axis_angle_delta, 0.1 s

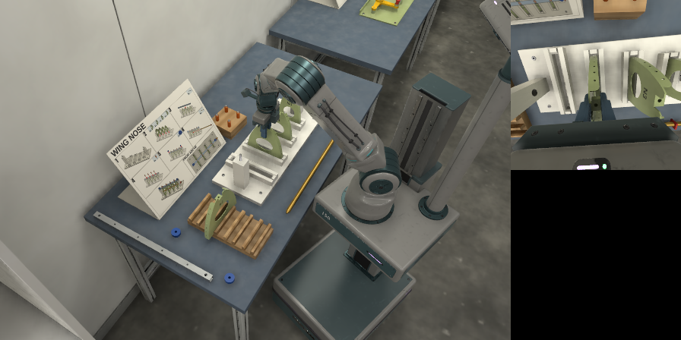R 98 -442 137, 1 1 -100, -95 -32 -1, 16. Base. Camera 829 341 1255, -41 -47 -78, -75 66 0

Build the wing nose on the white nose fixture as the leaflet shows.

position: 0.0 0.0 0.0; gripper: 2.6
